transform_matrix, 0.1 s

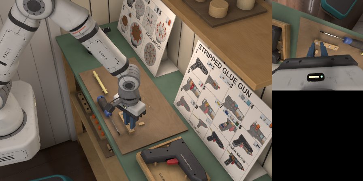R 498 -118 57, 0 0 -100, -54 84 0, 18. Base. Camera 290 -936 1035, 20 69 -69, 96 -27 0
matrix: -0.844 -0.536 0.001 0.498 -0.536 0.844 0.003 -0.118 -0.002 0.003 -1.000 0.057; gripper: 0.018
base: 0.000 0.000 0.000

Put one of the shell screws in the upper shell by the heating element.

matrix: -0.844 -0.536 0.001 0.500 -0.536 0.844 0.003 -0.119 -0.002 0.003 -1.000 0.047
